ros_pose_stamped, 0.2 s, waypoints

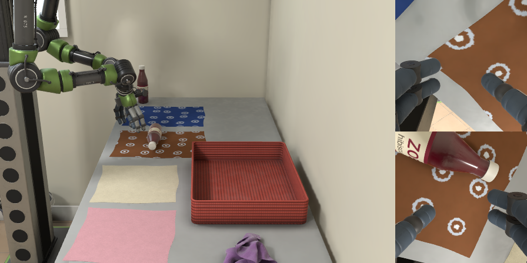R 370 -53 894, 28 -6 -96, 47 -86 19, 54, tips 0 -36 146, 12 35 147, -12 35 147. L 306 106 854, 0 0 -100, 70 -71 0, 42, tips 0 30 145, 12 -29 147, -12 -29 147. Base. Camera 604 -1844 1587, 0 93 -37, 100 0 0
right_pose: {position: {x: 0.3697, y: -0.0531, z: 0.8942}, orientation: {x: 0.956, y: 0.253, z: 0.131, w: 0.066}}
right_gripper: {position: 0.0537}
right_thumb: {thumb_x: 0.0000, thumb_y: -0.0357, thumb_z: 0.1455}
right_index: {index_x: 0.0115, index_y: 0.0349, index_z: 0.1466}
right_middle: {middle_x: -0.0115, middle_y: 0.0353, middle_z: 0.1466}
left_pose: {position: {x: 0.3061, y: 0.1056, z: 0.8536}, orientation: {x: 0.924, y: 0.381, z: -0.001, w: 0.000}}
left_gripper: {position: 0.0418}
left_thumb: {thumb_x: 0.0000, thumb_y: 0.0297, thumb_z: 0.1452}
left_index: {index_x: 0.0115, index_y: -0.0292, index_z: 0.1466}
left_middle: {middle_x: -0.0115, middle_y: -0.0292, middle_z: 0.1466}
base: {forward: 0.0000, left: 0.0000, turn_left: 0.000}

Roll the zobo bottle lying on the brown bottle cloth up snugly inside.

right_pose: {position: {x: 0.3501, y: -0.0686, z: 0.8913}, orientation: {x: 0.987, y: 0.096, z: 0.097, w: 0.085}}
right_gripper: {position: 0.0473}
right_thumb: {thumb_x: 0.0000, thumb_y: -0.0330, thumb_z: 0.1450}
right_index: {index_x: 0.0115, index_y: 0.0327, index_z: 0.1461}
right_middle: {middle_x: -0.0115, middle_y: 0.0331, middle_z: 0.1461}
left_pose: {position: {x: 0.3054, y: 0.1057, z: 0.8466}, orientation: {x: 0.925, y: 0.379, z: -0.001, w: -0.003}}
left_gripper: {position: 0.0406}
left_thumb: {thumb_x: 0.0000, thumb_y: 0.0309, thumb_z: 0.1451}
left_index: {index_x: 0.0115, index_y: -0.0286, index_z: 0.1466}
left_middle: {middle_x: -0.0115, middle_y: -0.0286, middle_z: 0.1466}
base: {forward: -0.0002, left: 0.0003, turn_left: 0.000}
